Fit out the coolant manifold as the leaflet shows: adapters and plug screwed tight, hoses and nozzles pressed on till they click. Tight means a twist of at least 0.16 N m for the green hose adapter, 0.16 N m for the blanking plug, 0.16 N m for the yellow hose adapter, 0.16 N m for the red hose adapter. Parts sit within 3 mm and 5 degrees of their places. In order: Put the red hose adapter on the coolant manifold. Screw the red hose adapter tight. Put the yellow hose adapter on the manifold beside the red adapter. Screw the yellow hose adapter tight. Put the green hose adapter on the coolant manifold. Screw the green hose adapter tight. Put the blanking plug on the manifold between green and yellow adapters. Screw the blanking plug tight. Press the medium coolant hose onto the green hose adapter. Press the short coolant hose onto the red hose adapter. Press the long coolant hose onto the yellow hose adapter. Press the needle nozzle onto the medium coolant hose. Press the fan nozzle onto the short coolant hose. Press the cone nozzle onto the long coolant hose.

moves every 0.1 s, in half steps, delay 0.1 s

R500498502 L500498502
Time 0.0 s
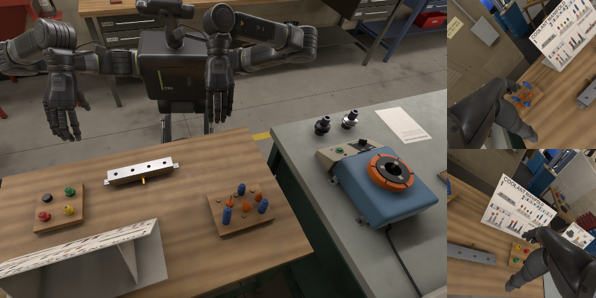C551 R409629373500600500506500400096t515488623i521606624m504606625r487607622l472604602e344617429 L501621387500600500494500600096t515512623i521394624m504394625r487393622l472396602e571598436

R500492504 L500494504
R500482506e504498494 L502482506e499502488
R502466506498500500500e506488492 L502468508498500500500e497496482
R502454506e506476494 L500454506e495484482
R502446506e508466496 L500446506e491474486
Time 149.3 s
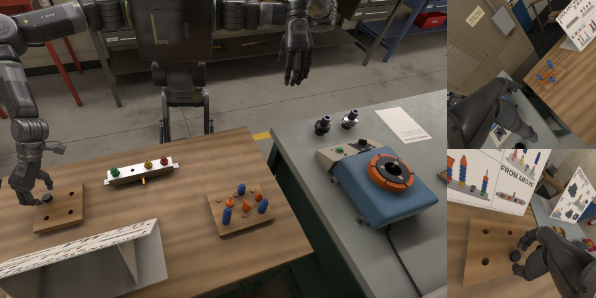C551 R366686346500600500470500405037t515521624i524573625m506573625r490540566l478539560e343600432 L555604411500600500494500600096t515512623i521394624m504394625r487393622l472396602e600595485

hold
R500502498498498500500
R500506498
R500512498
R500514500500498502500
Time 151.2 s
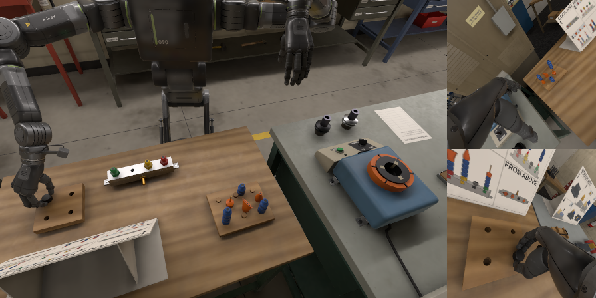C551 R366690345500600500472500404024t515527624i524566625m506566625r491540566l479539559e344602430 L555604411500600500494500600096t515512623i521394624m504394625r487393622l472396602e600595485

Rt505539481i497480492m499480490
R500496502t504536483i497482493m499482492r500500497l501500497
R500492502t504534485r500500497
R500486502t502527489i498486495m500486494l501501498
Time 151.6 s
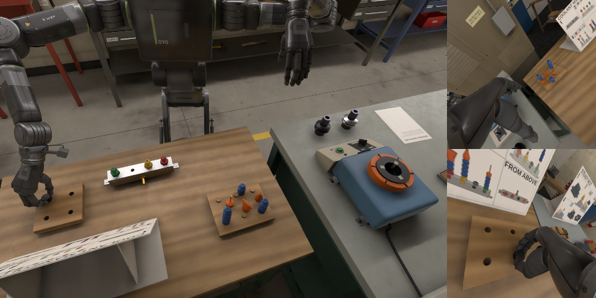C551 R366689345500600500472500404018t516531623i523564625m505564624r491540562l479539556e344602431 L555604411500600500494500600096t515512623i521394624m504394625r487393622l472396602e600595485

R500480500t501519494i499489497m501490497r500500497l500500498
R502470502500496500500t500517494i500491497m501492497l500500498
R507456503500488500500t500515495i499492498r500500497l500500498
R520444511500478500500t500514496m501493497l500501498
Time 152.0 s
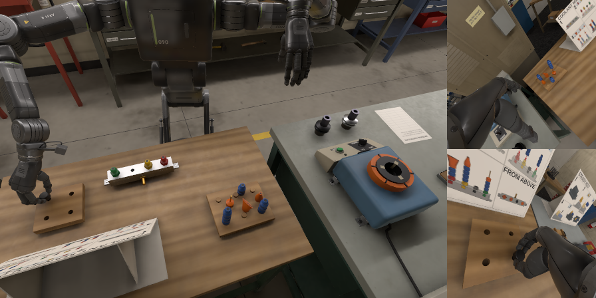C551 R367685345500600500474500404019t516530624i524564625m505564625r491540559l479539553e343600432 L555604411500600500494500600096t515512623i521394624m504394625r487393622l472396602e600595485

R540434518500468498500t500513496i499493498r499501498
R562440528500462498500l500501499
R581450535500460500500t500515496l500501499e491472518
R594466541502458500500t501517495i498492498m499492497r500501499
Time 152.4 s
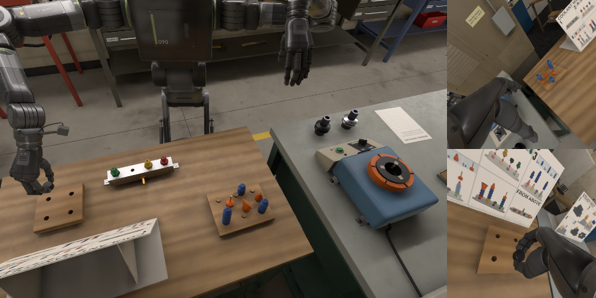C551 R375674349500600499495499400020t515530624i524563625m507564625r490541557l479541552e340595436 L555604411500600500494500600096t515512623i521394624m504394625r487393622l472396602e600595485

R598476542502458500500t501520493i498490497m499490496l500501499
R598486542502458500500t502523492i498489497m499489496r500501499
R598492542500458500500t502522492r500502499
R601498544500458498500t501518494i499491497m500490496
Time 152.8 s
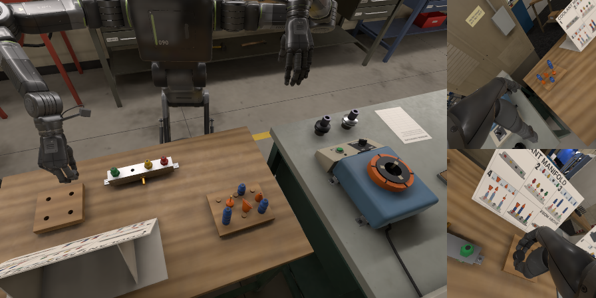C551 R394670358500600500523500403019t515530624i524563625m506564625r490542556l478542551e340592437 L555604411500600500494500600096t515512623i521394624m504394625r487393622l472396602e600595485

R601500544500458498500t501514496i499493498m500493497e520492474
R599504544500458500500t501513496
R601510544500458500500i498494498
R592522541502460498500t501513497m500493498
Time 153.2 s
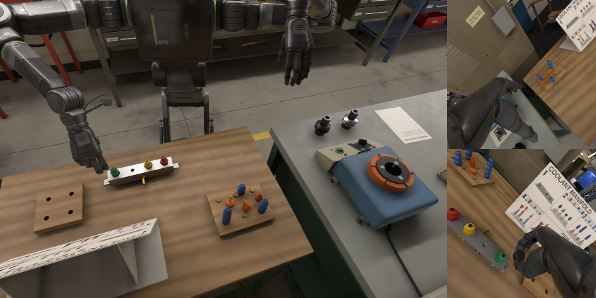C551 R414670366499600499550500413019t515530624i524563625m506564625r490543556l478542551e343591432 L555604411500600500494500600096t515512623i521394624m504394625r487393622l472396602e600595485

R581532535502462498500i499494498
R559538524500468500500t501515495i499492497m500492497
R535540516500476500500t501515496i499493498m500493497
R515534508500484498500t501514496
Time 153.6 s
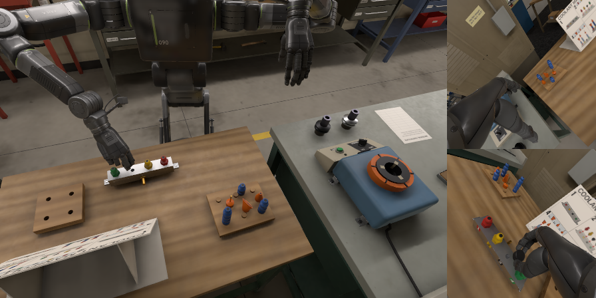C551 R429676373500600500569500428019t515530624i524563625m506564625r490543556l478542551e350593425 L555604411500600500494500600096t515512623i521394624m504394625r487393622l472396602e600595485

R505522503
R500510502500496500500
hold
R498500500500500500500
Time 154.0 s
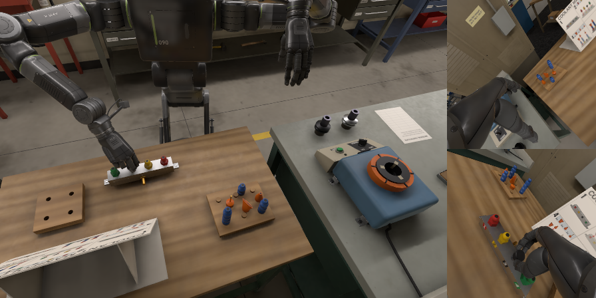C551 R430681373500600500573500432019t515530624i524564625m506564625r490543556l478542551e351595423 L555604411500600500494500600096t515512623i521394624m504394625r487393622l472396602e600595485

R498498500
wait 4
R496500501
hold
hold
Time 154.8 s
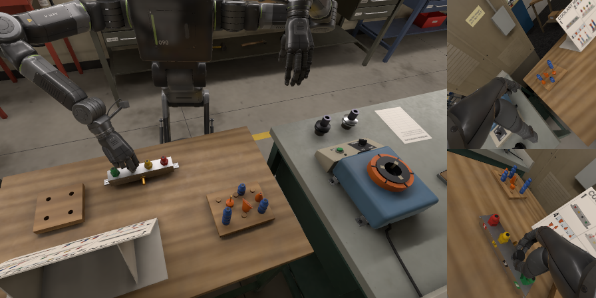C551 R430681373500600500573500432019t515530624i524564625m506564625r490543556l478542551e351595423 L555604411500600500494500600096t515512623i521394624m504394625r487393622l472396602e600595485

hold
R500504502
R500508502
R500512502
R498512500
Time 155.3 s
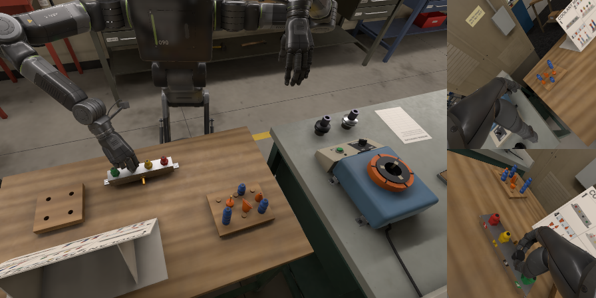C551 R430682374500600500573500432019t515530624i524564625m506564625r490543556l478542551e351596423 L555604411500600500494500600096t515512623i521394624m504394625r487393622l472396602e600595485

R498512500
R498510500
R498508502t501515496i499492498
Rt501518494i499491497m500492497
